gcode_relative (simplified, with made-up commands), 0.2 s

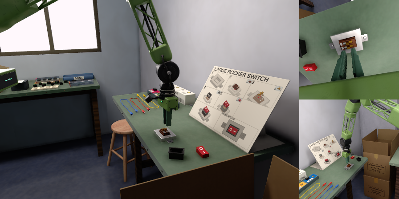R 889 -54 48, 0 0 -100, -22 98 0, 14. Base. Camera 717 -850 422, 12 95 -30, 99 -13 -2

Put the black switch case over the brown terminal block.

G91 G1 X-0.2 Y-10.8 Z9.0 A-0.1 B0.0 C-1.5 S54.5
